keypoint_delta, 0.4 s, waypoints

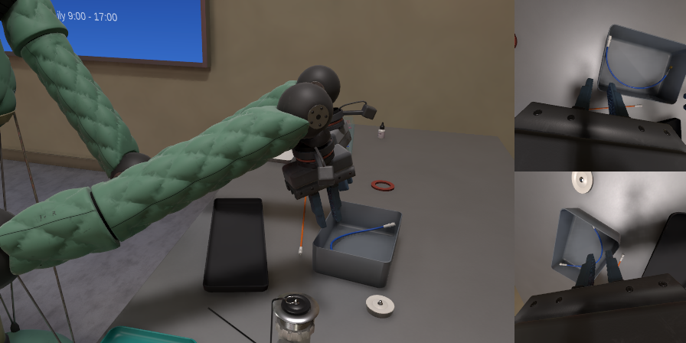R 132 391 707, 26 96 9, -91 28 -30, 20. L 191 396 870, 32 94 -13, -39 0 -92, 27. Camera 1323, 0 40 92, 100 -1 0

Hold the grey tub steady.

R503509501500501501500500499 L504511499
